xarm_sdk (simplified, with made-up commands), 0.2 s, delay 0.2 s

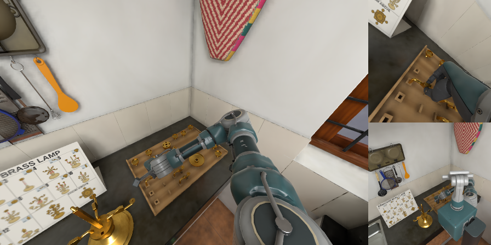R 486 -150 84, 1 0 -100, 100 2 1, 0, tips 15 34 124, 16 54 126, 7 44 65, -10 41 58, -22 41 53. Base. Head -40 38. Camera 121 -60 699, 60 -51 -62, -64 -77 0
arm.set_servo_cartesian([486.2, -150.1, 84.2, 179.6, -0.2, 91.3])
arm.set_gripper_position(0)
arm.move_thumb(14.9, 34.1, 123.7)
arm.move_index(16.2, 53.7, 125.6)
arm.move_middle(6.5, 43.6, 65.1)
arm.move_ring(-9.7, 41.1, 57.8)
arm.move_little(-21.6, 41.0, 52.8)
base.move(0.0, 0.0, 0.0)
head.move(-40.0, 37.9)

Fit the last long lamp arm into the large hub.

arm.set_servo_cartesian([446.5, -128.6, 142.1, 179.7, -0.2, 121.2])
arm.move_thumb(17.0, 48.4, 118.7)
arm.move_index(19.4, 38.5, 118.7)
arm.move_middle(6.5, 44.6, 63.5)
arm.move_ring(-9.7, 42.0, 56.0)
arm.move_little(-21.5, 41.5, 51.7)
base.move(-0.2, 0.1, 0.0)
